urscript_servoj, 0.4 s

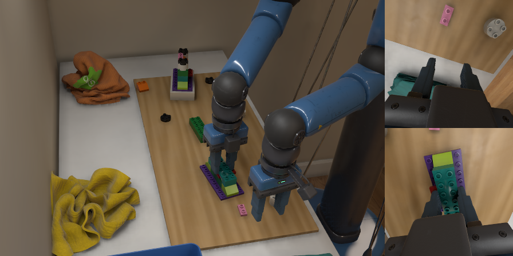R joints -50 32 41 0 -74 -51, 410 182 62, 0 0 -100, 98 19 0, 31. L joints 28 -6 98 0 -92 -108, 359 361 82, 0 0 -100, -99 -16 0, 45. Torso joints 782. Base. Camera 693 990 825, -19 -77 -61, -98 22 4
servoj([-0.8754, 0.5666, 0.7149, 0.0033, -1.2856, -0.8826]) # right
rq_move(172) # right
servoj([0.4818, -0.1067, 1.7081, 0.0011, -1.6017, -1.8898]) # left
rq_move(133) # left
set_torso([0.782])
set_base([0.000, 0.000, 0.0000])

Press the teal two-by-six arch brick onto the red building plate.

servoj([-0.8778, 0.5434, 0.7614, 0.0021, -1.3059, -0.8797]) # right
rq_move(137) # right
servoj([0.4816, -0.1095, 1.7154, 0.0011, -1.6051, -1.8896]) # left
set_base([0.000, 0.000, 0.0001])
